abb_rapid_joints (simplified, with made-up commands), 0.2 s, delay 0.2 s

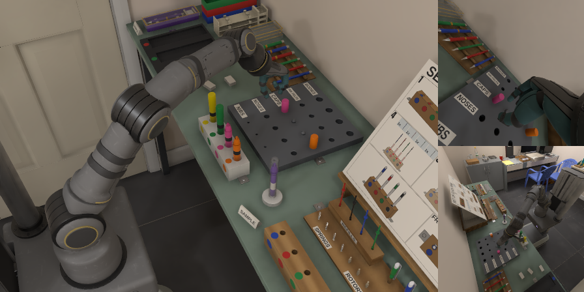R joints -2 36 33 69 137 -50 -136, 606 202 82, -1 0 -100, 100 1 -1, 16, tips 13 19 104, 13 59 105, 6 37 62. Torso joints 401. Base. Camera 147 -628 872, 24 65 -72, 92 -38 -4
MoveAbsJ [-2.5,36.3,32.6,69.4,136.5,-50.4,-136.4], v10, fine, tool0;
g_MoveTo 15.8;
Set_thumb [12.5,19.2,104.1];
Set_index [12.7,58.6,105.0];
Set_middle [5.7,36.6,62.1];
Set_torso [401.4];
Set_base [0.0,0.0,0.0];

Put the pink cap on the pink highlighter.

MoveAbsJ [-5.9,48.9,30.6,58.1,132.2,-48.3,-136.9], v300, fine, tool0;
g_MoveTo 16.3;
Set_thumb [12.7,19.1,104.1];
Set_index [12.6,58.7,105.0];
Set_middle [5.7,36.6,62.2];
Set_base [-0.2,-0.1,0.0];
